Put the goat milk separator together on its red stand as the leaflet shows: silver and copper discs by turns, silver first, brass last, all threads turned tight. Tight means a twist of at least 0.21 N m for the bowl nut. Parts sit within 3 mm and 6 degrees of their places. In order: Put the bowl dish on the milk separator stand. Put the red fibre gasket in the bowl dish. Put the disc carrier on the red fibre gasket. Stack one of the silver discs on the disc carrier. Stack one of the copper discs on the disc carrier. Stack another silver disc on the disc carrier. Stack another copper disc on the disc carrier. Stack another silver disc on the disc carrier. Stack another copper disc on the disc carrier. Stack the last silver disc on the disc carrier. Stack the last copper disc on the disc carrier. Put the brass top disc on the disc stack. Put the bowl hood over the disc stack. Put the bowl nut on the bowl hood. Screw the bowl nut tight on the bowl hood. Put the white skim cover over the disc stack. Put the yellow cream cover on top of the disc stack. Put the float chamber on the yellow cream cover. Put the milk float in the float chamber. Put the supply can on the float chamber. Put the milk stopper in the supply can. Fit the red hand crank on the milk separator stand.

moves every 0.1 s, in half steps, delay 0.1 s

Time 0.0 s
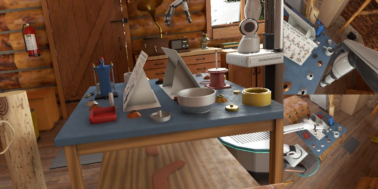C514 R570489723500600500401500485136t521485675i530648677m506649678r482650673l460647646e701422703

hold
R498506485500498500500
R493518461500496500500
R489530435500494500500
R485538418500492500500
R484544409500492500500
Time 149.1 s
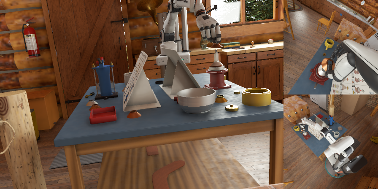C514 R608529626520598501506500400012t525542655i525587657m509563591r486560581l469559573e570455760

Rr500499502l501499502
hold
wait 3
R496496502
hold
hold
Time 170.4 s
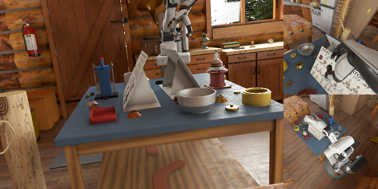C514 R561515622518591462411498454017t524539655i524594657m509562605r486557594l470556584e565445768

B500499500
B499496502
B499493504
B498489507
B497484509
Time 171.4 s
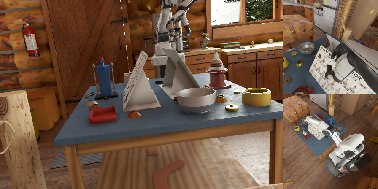C514 R559515628520591463414498449017t524539655i524594657m509562605r486557594l470556584e554445774

B494462521
B493459523
B493455525
B492452526
B492450528
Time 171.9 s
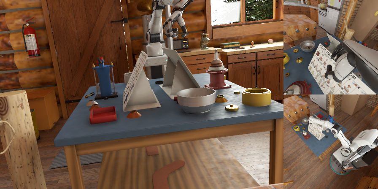C514 R555515636523591465419498441017t524539655i524594657m509562605r486557594l470556584e538445781

B492447529
B491443531
B491441532
B491438534
B490436535
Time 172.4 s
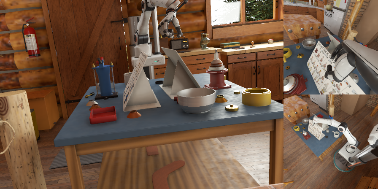C514 R550515646527591468427498432017t524539655i524594657m509562605r486557594l470556584e515445788

B490435535
B490433537
B490431538
B490429539
B489429539
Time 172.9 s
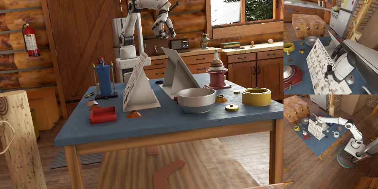C514 R542515657532591472437498422017t524539655i524594657m509562605r486557594l470556584e487445792

B489427540
B489427540
B489425541
B489424541
B490426540
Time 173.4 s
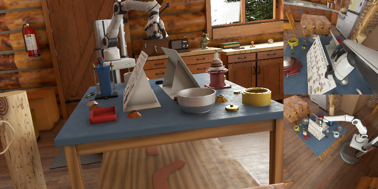C514 R531515667536591477450498413017t524539655i524594657m509562605r486557594l470556584e456445793

B490426541
B489425541
B489426541
B489427540
B489429539
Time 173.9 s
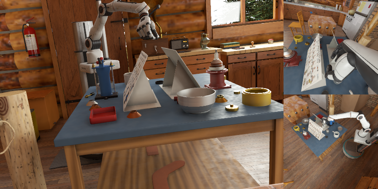C514 R520515676539591483464498407017t524539655i524594657m509562605r486557594l470556584e426445788

B490430538
B490431538
B490432537
B490433536
B490437534
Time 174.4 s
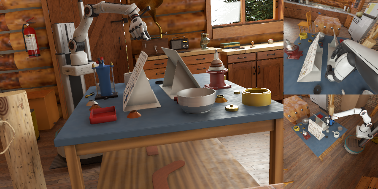C514 R507515682541591489478498402017t524539655i524594657m509562605r486557594l470556584e399445780

B491439534
B491441533
B491444531
B491447529
B492449528
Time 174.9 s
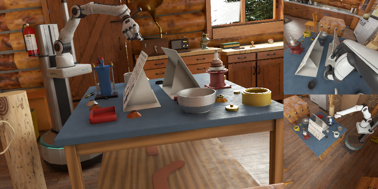C514 R498515686542591494489498401017t524539655i524594657m509562605r486557594l470556584e380445772

B493451527
B493455524
B493458523
B494462521
B494466519
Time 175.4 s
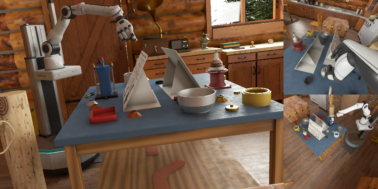C514 R489515688542591498499498400017t524539655i524594657m509562605r486557594l470556584e363445762

B495469517
B495473514
B496476513
B497480511
B497484509
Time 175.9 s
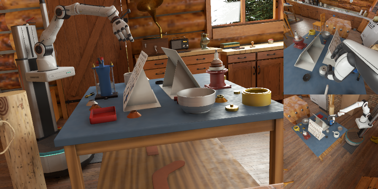C514 R483515689542591500505498400017t524539655i524594657m509562605r486557594l470556584e352445754

B498488507
B499492505
B499496502
B501497501
B504493504
